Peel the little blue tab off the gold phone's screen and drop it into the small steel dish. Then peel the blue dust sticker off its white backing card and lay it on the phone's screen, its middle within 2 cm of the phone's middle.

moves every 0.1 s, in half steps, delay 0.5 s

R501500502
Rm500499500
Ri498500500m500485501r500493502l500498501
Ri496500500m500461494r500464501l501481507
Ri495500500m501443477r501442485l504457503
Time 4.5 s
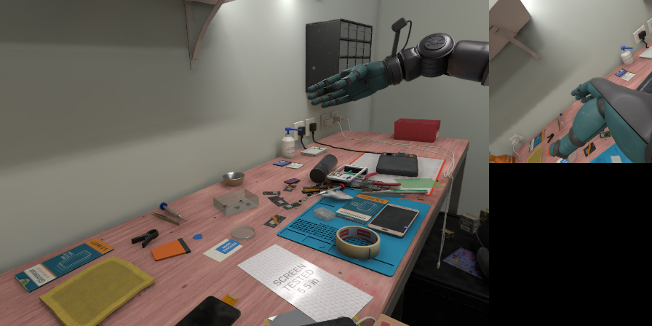C517 R545511424409526467470516594093t515490622i521603619m504605623r487605619l472601598e617502398

Rm502450466r503440464l509440482
Rm502472471r504463462l509453467
Rm501490485r503485473
Rm501497494r501497492l502495488
Rr500499494l502498494
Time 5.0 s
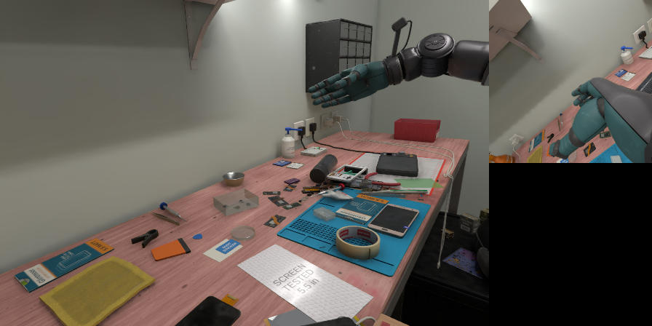C517 R545511424409526467470516594085t515490622i518603619m504576621r487581623l472589604e617502398

R498504501503498497500t500504500i500497501
R498508499511494495500t500508500i499494502
R499514496518490491500t500510500i499491502r500500499
R498520494523488487500t500510499i499490502
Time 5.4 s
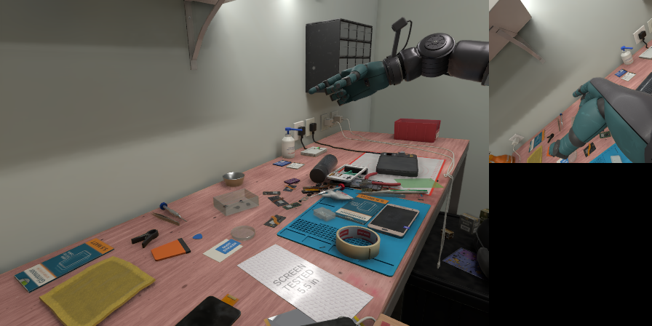C517 R545511424409526467470516594065t515490622i516603619m506537589r491532582l481533575e617502398

R498524492529486486500t500509496i500491498
R495524491531484485500t500511489i500492493
R495522491531484483500t500510487i500491488
R498524492529484484500t501510489i501491486
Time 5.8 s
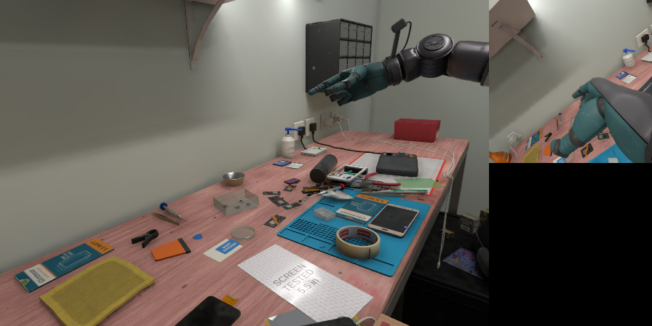C517 R544512424411531466468512594057t515496622i515599620m507536587r491531578l482532571e616502398

R500524492529484486500t501509493i502490491
R500524492529484486500t501509495i502490495
R500524492529482484500t501510497i501490499
R500524494529482484500t501510499i501490500
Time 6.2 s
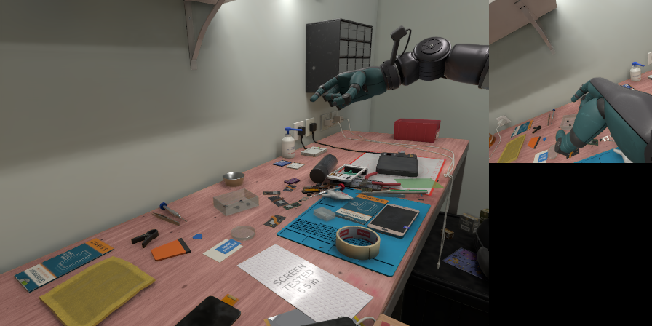C517 R544518422420548465458495591036t515510615i515586617m507536587r491531578l482532571e615503398

R500524494529482486500t501511499i502490499
R502524493527482486500i501495500
R502526493527480484500t500505500i501495499
R502526493527480484500t500499500i500499499
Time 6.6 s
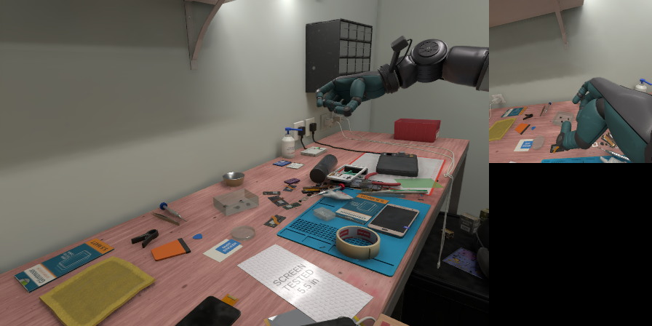C517 R544524419430565469446481582018t517522605i517573605m507536587r491531578l482532571e614504397

R502524493527480486500t500499498i501493496m500499498r500499497l501500498
R504522493527478486500t500497500i500498500m499500500r500500499l500501500
R505522495525478487500t500501501
R505524496525478485500t500502500i500499500m500501501
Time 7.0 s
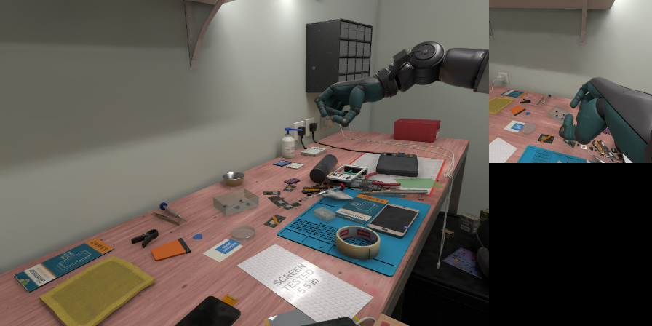C517 R545530418443578475432472568001t518533604i519563605m507536587r491531578l482532571e613505397

R505524496525478485500t501509496i502492495m500499497r500499497l501499498
R505524495525478487500t500501500i500501500m500501500r500500501l501500501
R505524495525476487500t500500501i499503502r500500501
R507522496525476487500m500501502
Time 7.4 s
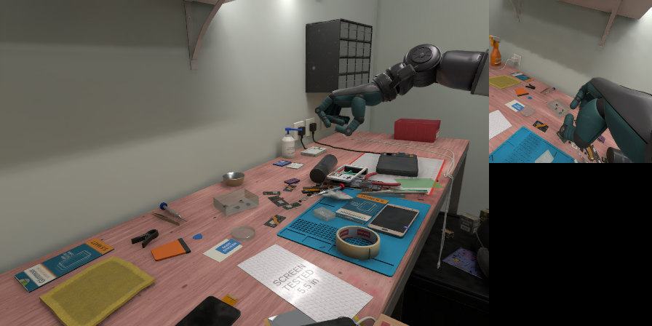C517 R546536416455588485419467549000t518532603i519559603m506536586r491531577l482532570e611506397

R507522496523476485500
R507522496523476485500
R507522496523474487500
R507520496523474487500
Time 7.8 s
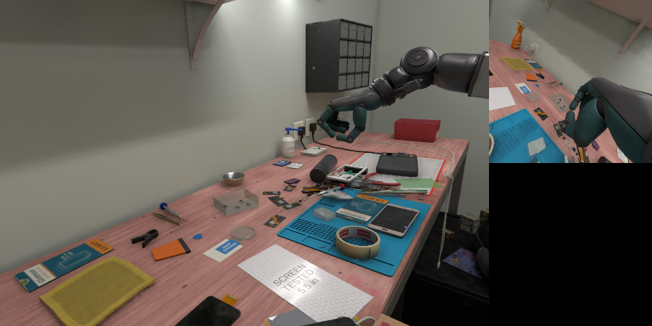C517 R548541415467594496409469528000t518537603i520557602m506536586r491531578l482532570e610506397

R507520496522474488500
R507520496522472488500
R507518496521472486500
R508518498521474486500
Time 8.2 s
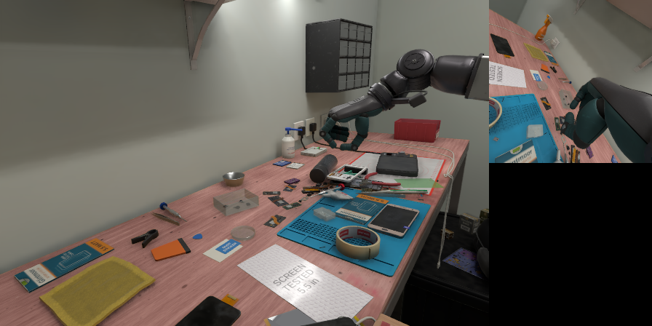C517 R550546414476597509403476504000t518536604i519559604m506537587r491531579l482532571e608507396

R508518498520472488500
R509520495520470488500
R509518495518472489500
R507518496518472489500
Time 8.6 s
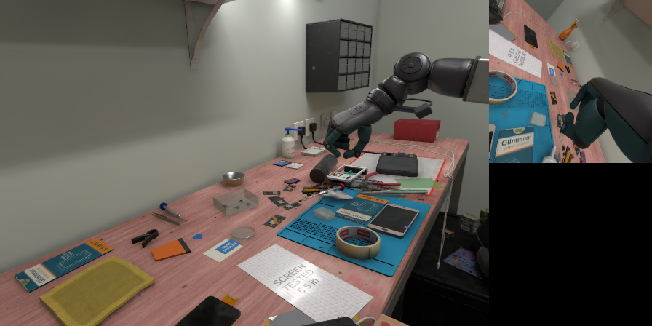C517 R552551413482596522403487480000t518536604i519559604m506537587r491531579l482532571e606508396

R507518496517470487500
R509516495517470487500
R509516495516468489500
R509516495515468487500
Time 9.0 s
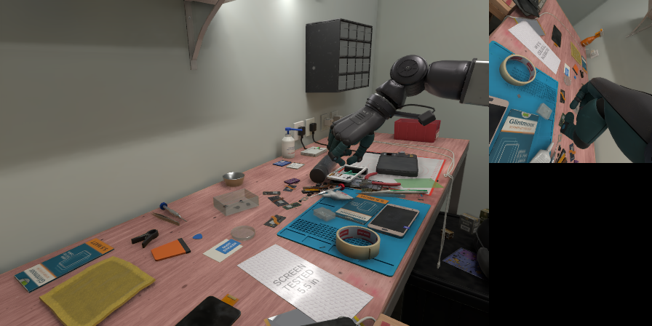C517 R554555413485593533409500459000t518536604i519559604m506537587r491531579l482532571e605509395

R509516495515470487500
R509514495513470488500
R511514495511468489500
R510514493511466489500
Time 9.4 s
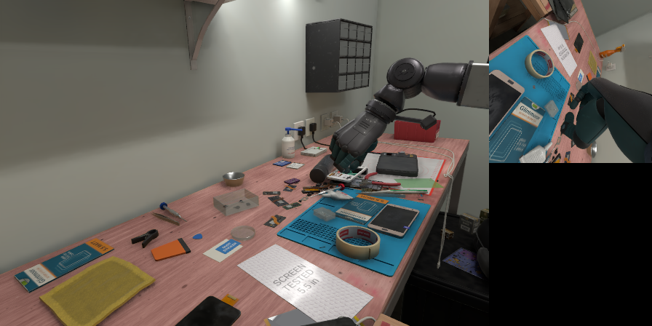C517 R556558411484589542422515440000t518536604i519559604m506537587r491531579l482532571e603510395

R510514493511466489500
R510514493511466489500
R510514493509466489500
R510514493507468488500
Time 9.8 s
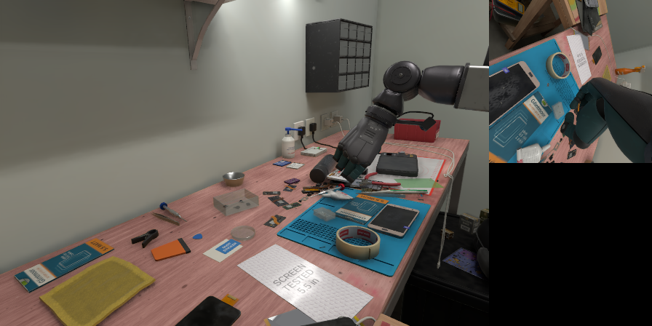C517 R558562410481586548440529425000t518536604i519559604m506537587r491531579l482532571e601511394

R512514492507468488500
R512514490507466488500
R512514490505466488500
R514512490504466486500
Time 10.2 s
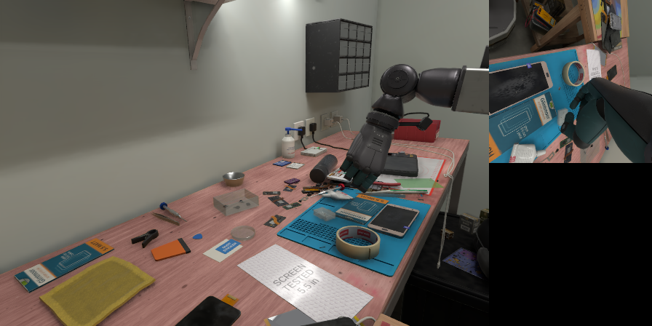C517 R560565408475583550465540416000t518536604i519559604m506537587r491531579l482532571e599512393

R516512489503466487500
R515514487503466487500
R517514487500466485500
R519512486498466484500
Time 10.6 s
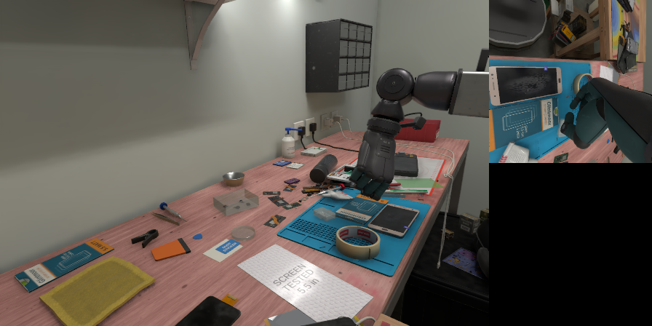C517 R562568406470583547491547412000t518536604i519559604m506537587r491531579l482532571e597514392

R521514486498466484500
R522514483495468483500
R524514483495468481500
R528514482492470479500
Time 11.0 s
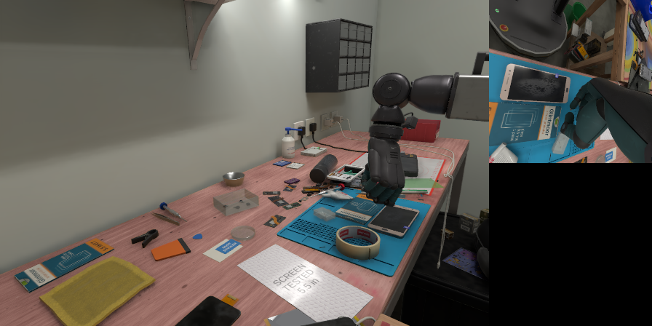C517 R566571403466585541519549415000t518536604i519559604m506537587r491531579l482532571e595515391

R532514481492472477500
R534514480491474475500
R529510484490480478500
R522506488493488483500
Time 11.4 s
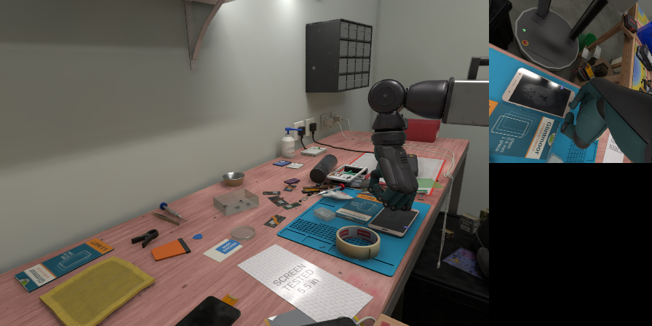C517 R571574398468590530546543422000t518536604i519559604m506537587r491531579l482532571e592517390

R511504495497494490500
R504502499
hold
hold
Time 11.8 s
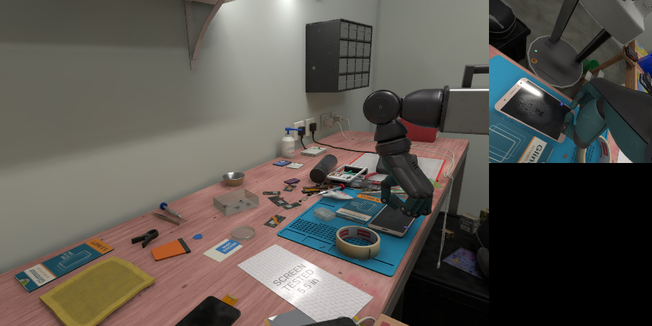C517 R578577393478596519568529432000t518536604i519559604m506537587r491531579l482532571e589521388

hold
hold
hold
R499502504
hold
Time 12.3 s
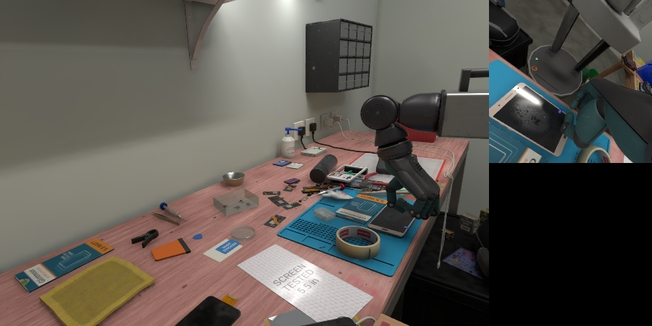C517 R581578392483597516572523435000t518536604i519559604m506537587r491531579l482532571e588522387

hold
R501502502
R504518505498498499500
R504532507497498497500
R504532507
R504526505
R503518503
R501512504
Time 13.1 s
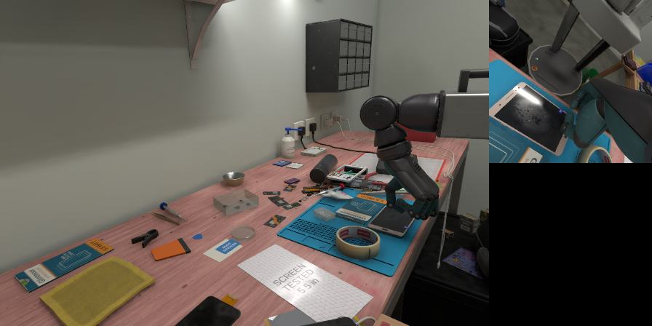C517 R581578392483597516572523435000t518536604i519559604m506537587r491531579l482532571e588523387

hold
R501502502
hold
hold
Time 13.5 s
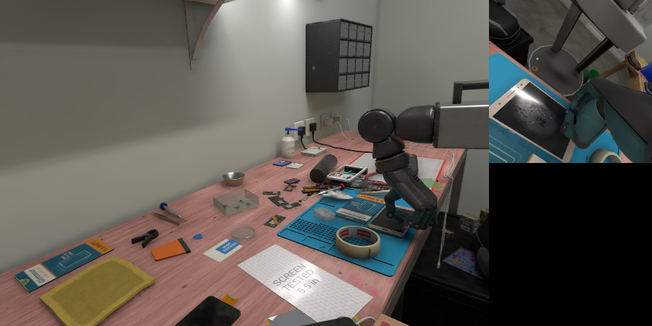C517 R581585393484598514573521435000t518536604i519559604m506537587r491531579l482532571e588528389

R498500501t500501500
Rt500505500
R498502501
hold
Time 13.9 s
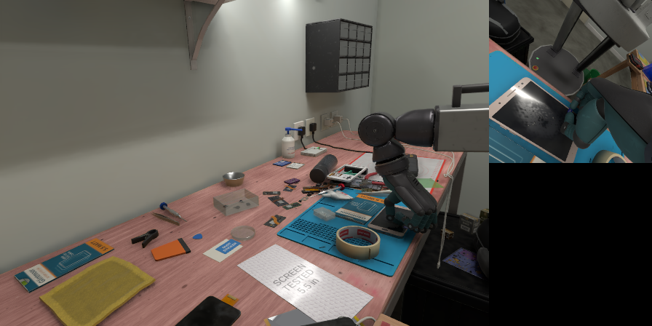C517 R582587393484598514573521435000t518536604i519559604m506537587r491531579l482532571e588530389

hold
R501498502
R501496502t500501500
R499492502t500501500
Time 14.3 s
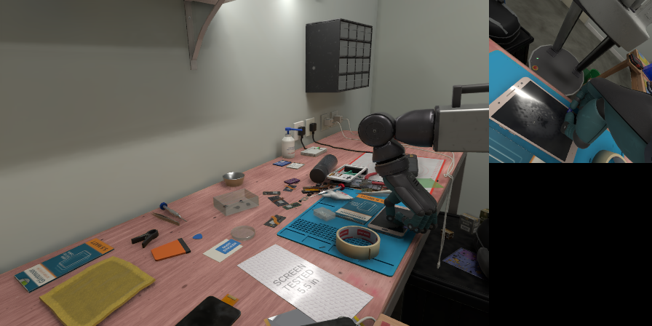C517 R582587393484598514573521435000t518537604i519559604m506537587r491531579l482532571e588530389

R499490502t500501500
R501488502t500501500
R501486502
R501480502t500501500
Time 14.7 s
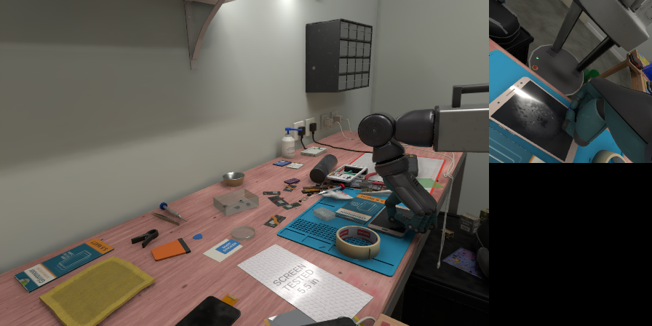C517 R581586393484598514573521435000t518541604i519559604m506537587r491531579l482532571e588530389

R501478502
R501486502
hold
hold
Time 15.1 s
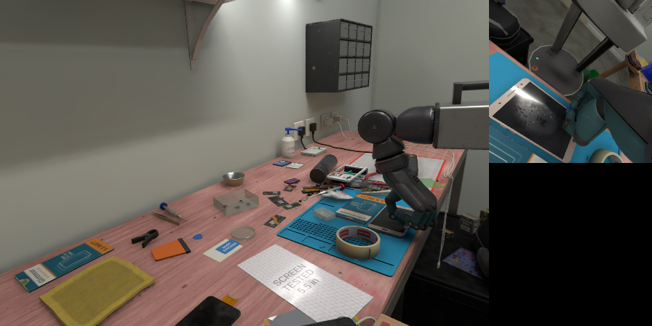C517 R581584393484598514573521435000t518542604i519559604m506537587r491531579l482532571e588528389

hold
R500508500t500493500
R500518500
R499520502
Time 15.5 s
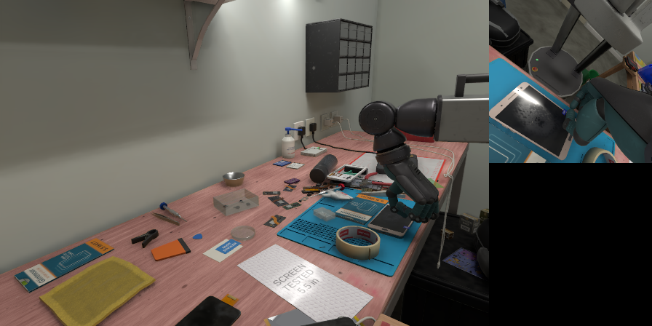C517 R581580393484598514573521435000t518543604i519559604m506537587r491531579l482532571e588525389

R499520502
R501518502
R501514502
R501510502
R501508502
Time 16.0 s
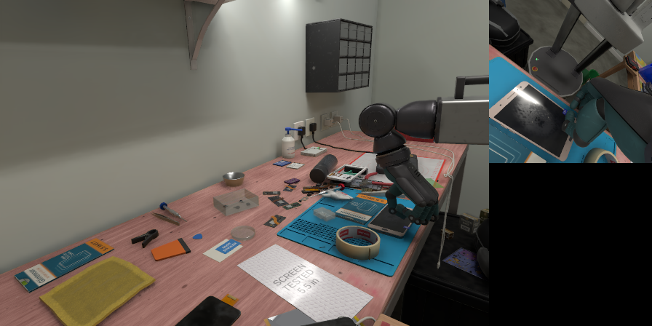C517 R581582393484598514573521435000t518538604i519559604m506537587r491531579l482532571e588526388

Ri500501500
hold
hold
Rt500503501
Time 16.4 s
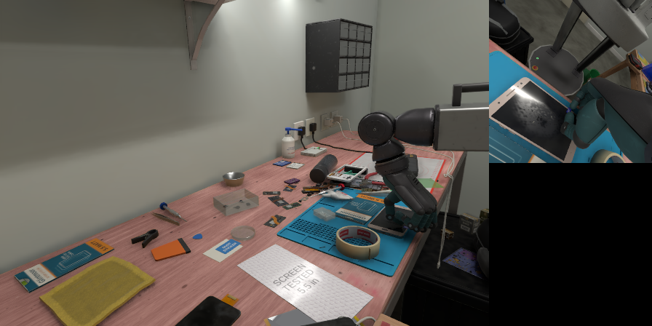C517 R581586393484598514573521435000t518536604i519559604m506537587r491531579l482532571e588529389

Rt500504501
Rt500504501
hold
Rt500499500r500500499
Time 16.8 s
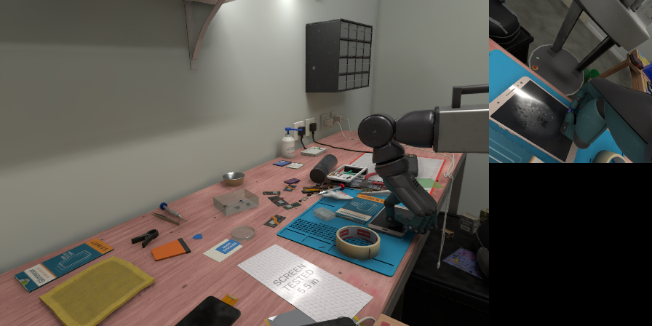C517 R581587393484598514573521435000t518536603i519560604m506537587r491531579l482532571e588530389

Rt500500499i500497499m500499497r500499497l501500498
Rm500498496r500499496l501499496
Rt500502500m500498496r500499496
Rm500498496r500499496l501499496
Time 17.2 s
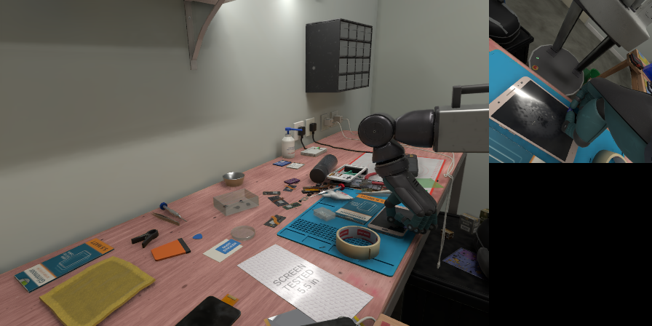C517 R581587393484598514573521435000t517539603i519560604m506537587r491531579l482532571e588530389

Ri500498500m500498496r500499496l501500496
Rm500499496r500499496
Rm500499496r500499496l501500497
hold
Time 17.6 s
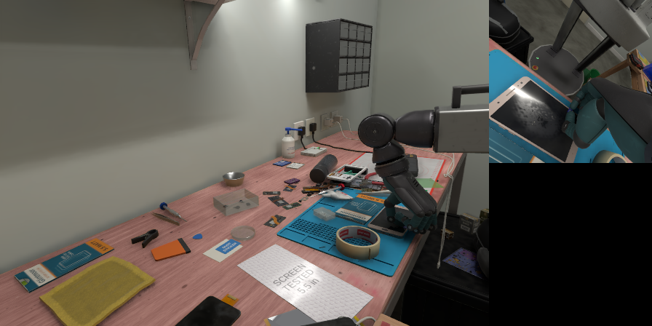C517 R582587393484598514573521435000t517538603i519558603m506535584r491531576l482532568e588530389

R499502502t501503499m500500497r500500497
R499498502
R499496502
R501494502i500498499r500500498
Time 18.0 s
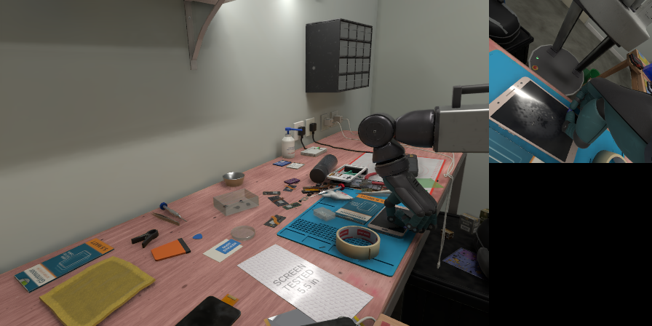C517 R582587393484598514573521435000t517538603i519558603m506534579r492529572l483531563e588530389

R501490502t500502500
R501486502t500501500i501498499
R501482502t499499501i500498500m500503511r499502509l499502510
R501478502t499502501i500497500
R499482502
